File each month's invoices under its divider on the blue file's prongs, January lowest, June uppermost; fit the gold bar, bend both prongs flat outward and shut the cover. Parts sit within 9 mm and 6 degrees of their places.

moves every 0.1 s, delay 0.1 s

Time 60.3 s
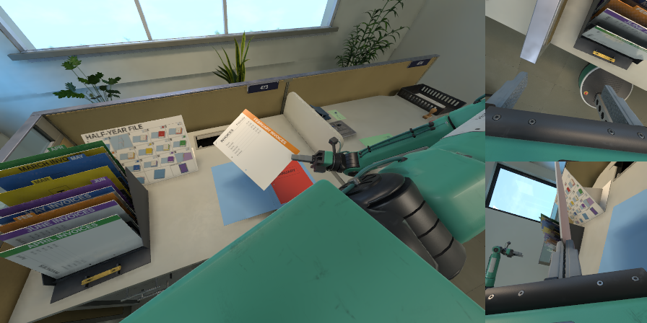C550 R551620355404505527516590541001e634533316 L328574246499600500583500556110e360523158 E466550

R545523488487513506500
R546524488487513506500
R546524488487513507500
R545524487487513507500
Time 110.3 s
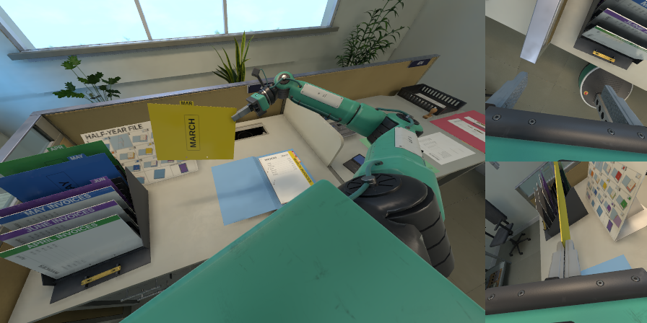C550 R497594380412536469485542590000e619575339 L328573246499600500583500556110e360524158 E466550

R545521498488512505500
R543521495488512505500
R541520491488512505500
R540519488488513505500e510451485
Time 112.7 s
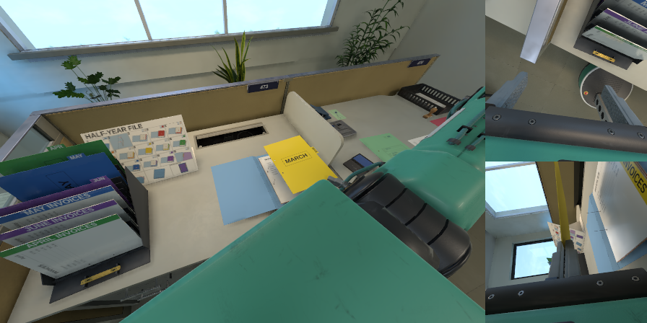C550 R590644348421507561507600498000e632551325 L328573246499600500583500556110e360523158 E466550

R488524515499501501500
R495509506500501500500
hold
hold
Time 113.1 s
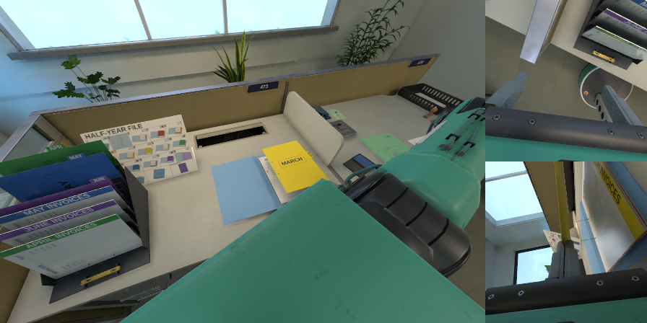C550 R586653352422507563506600496000e632557325 L328573246499600500583501556110e360523158 E466550

hold
hold
R494503500501499500500
R489508499501499499500
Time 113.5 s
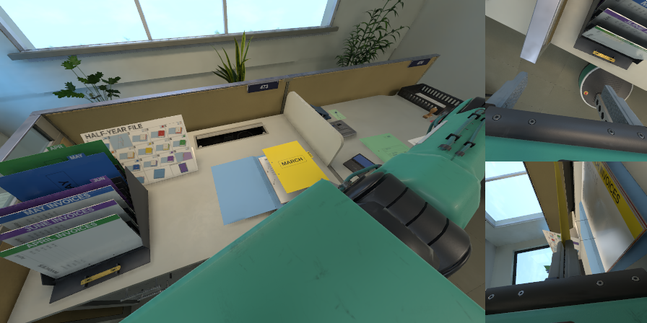C550 R586653352422508562507600496000e632557326 L328573246499600500583500556110e360523158 E466550

R491510499
R497510499
R500510499
R501510499
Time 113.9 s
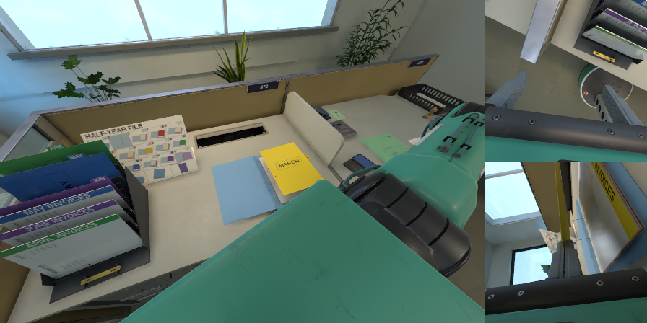C550 R583657352422508562508600497000e631562326 L328573246499600500583500556110e360523158 E466550

R501511499
R500510499499500500500
R498505498493501500500
R497501497487502500500
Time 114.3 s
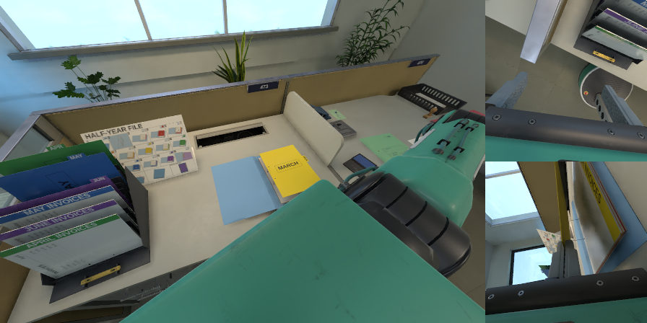C550 R583662352422509562508600495000e631564326 L328573246499600500583500556110e360523158 E466550

R498498497490502500500
R500498498496500500530
hold
hold
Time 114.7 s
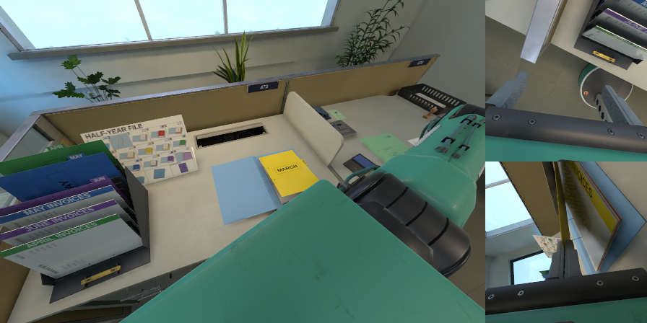C550 R582662352423516561508598483012e631561326 L328573246499600500583500556110e360523158 E466550

hold
R500500499500500499500
R499504499497500493500
R499507500493499488500
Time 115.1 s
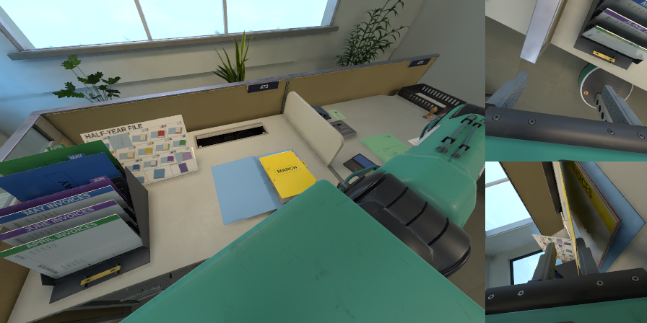C550 R582662351423518561509598483030e631560326 L328573246499600500583500556110e360523158 E466550

R500508500491499485500
R501509499490499484500
R501508499491498484500
R501508499491498484500
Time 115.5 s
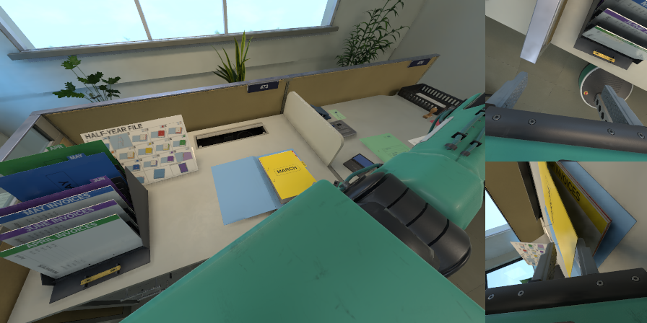C550 R582666352429542556530591471030e632550325 L328573246499600500583500556110e360523158 E466550

R501508498491499484500
R502507498491499485500
R508504493494499490500
R513500489
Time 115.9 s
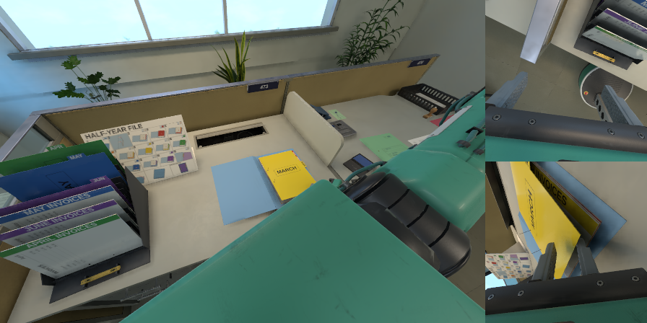C550 R583669351439563549549578461030e632543324 L328573246499600500583500556110e360523158 E466550

R516493486
R516485488
R515475488
R512469489
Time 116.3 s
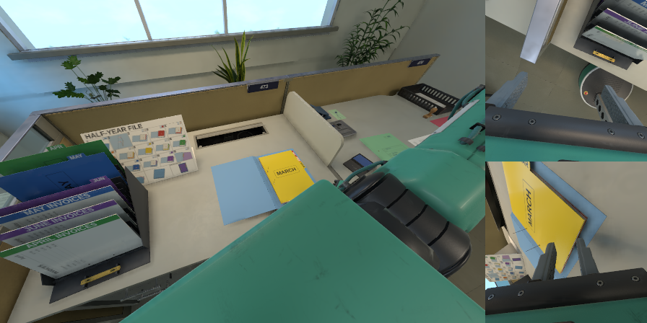C550 R589666346440564548550577460030e631537323 L328573246499600500583501556110e360523158 E466550

R507478494
R502491498
hold
hold
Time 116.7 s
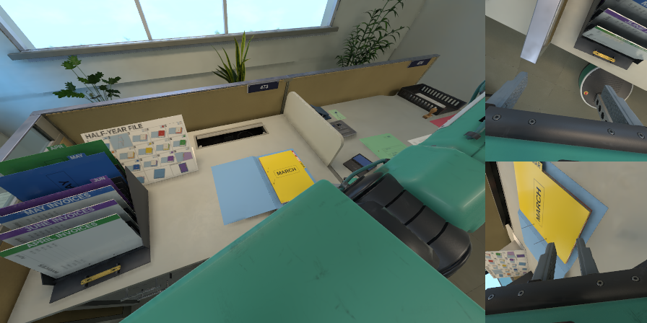C550 R592658344440564548550577460030e630531322 L328573246499600500583500556110e360523159 E466550

R483495506504493500500
R466489512509487500500
R457485515511484500500
R457485515510484501500
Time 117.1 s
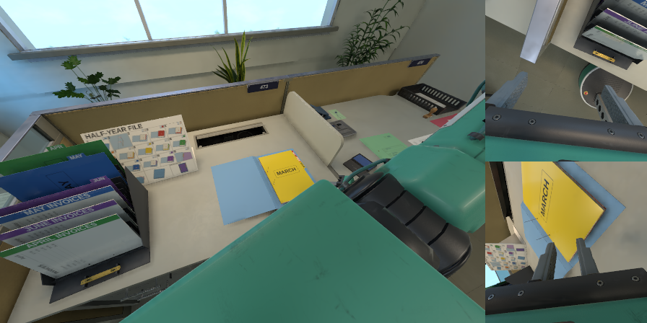C550 R582656348435560545554579473030e630531321 L328573246499600500583500556110e360523158 E466550

R457485516510484501500
R457486515511483501500
R458486515511483500500
R458485515511484500500
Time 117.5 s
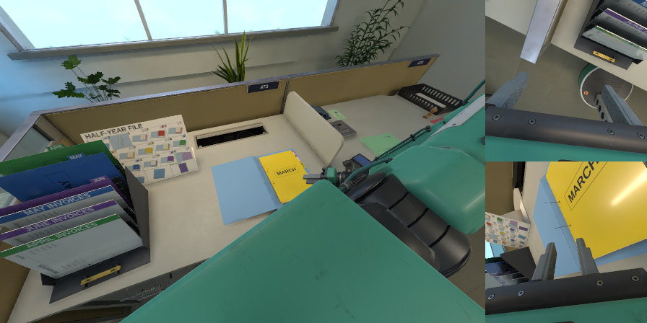C550 R564650354424554537558582499030e631532321 L328573246499600500583500556110e360523158 E466550

R458485515510484501500
R459486514510484501500
R459486514511484500500
R459486514511484500500
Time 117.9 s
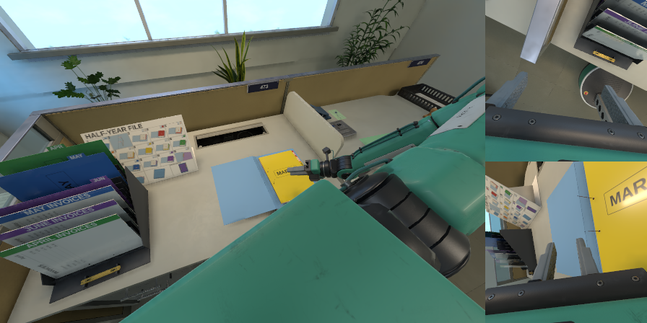C550 R544643361416549524554579528030e631537323 L328573246499600500583500556110e360523158 E466550

R458486514510484501500
R459486514510484501500
R460486514511485501500
R460486514511484500500
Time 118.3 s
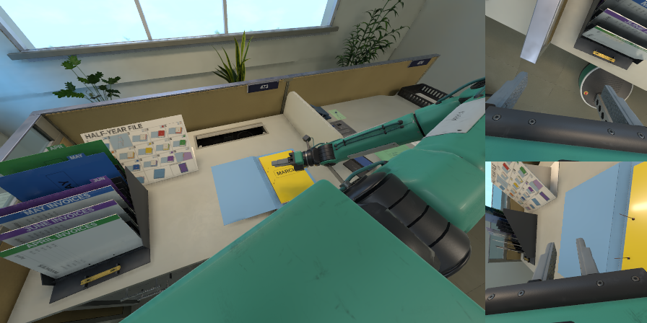C550 R529638367412546513546575548030e630546327 L328573246499600500583500556110e360523158 E466550

R460486513510484500500
R463487513510485500500
R463488513510486501500
R462488512510485500500e487553509
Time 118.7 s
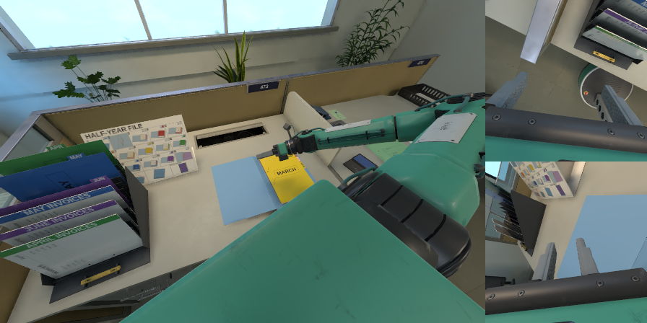C550 R512633373410545499532566568030e628565330 L328573246499600500583500556110e360523158 E466550

R460488509510485500500e479547515
R459488506510485500500e475542517
R461491500509486500500
R462490496509487500479
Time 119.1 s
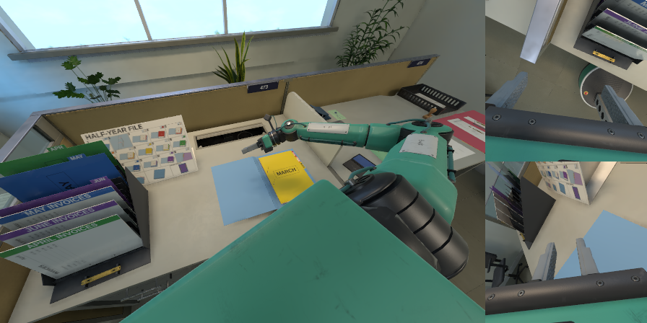C550 R495629376412545486516556581030e619583336 L328574246499600500583500556110e360523158 E466550

R462491491508488500500
R462491488508489500500
R463492484507489500500
R463493480507490501500
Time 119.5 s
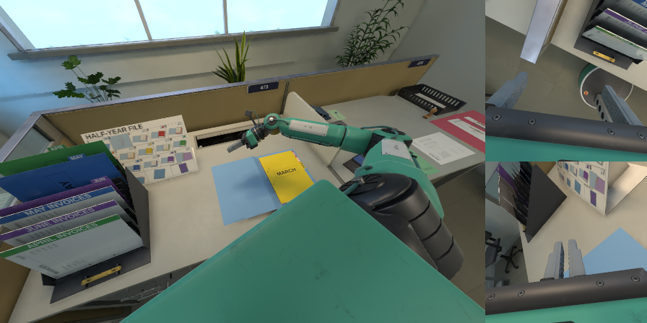C550 R477625372416548475499545590008e607592343 L328574246499600500583500556110e360523158 E466550

R464494475506491501500
R464494471506491500500
R464495466505492500500
R465496463505493500500
